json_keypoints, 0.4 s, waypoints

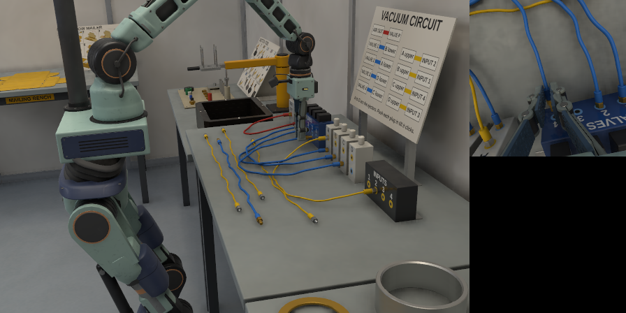R 569 143 51, -1 0 -100, 0 100 0, 10. Base. Camera 92 -1393 564, 16 93 -34, 98 -19 -5
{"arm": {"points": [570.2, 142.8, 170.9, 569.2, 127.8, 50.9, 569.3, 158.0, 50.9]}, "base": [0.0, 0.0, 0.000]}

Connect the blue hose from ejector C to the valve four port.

{"arm": {"points": [572.2, 143.0, 169.6, 572.3, 132.7, 49.7, 572.4, 153.2, 49.6]}}
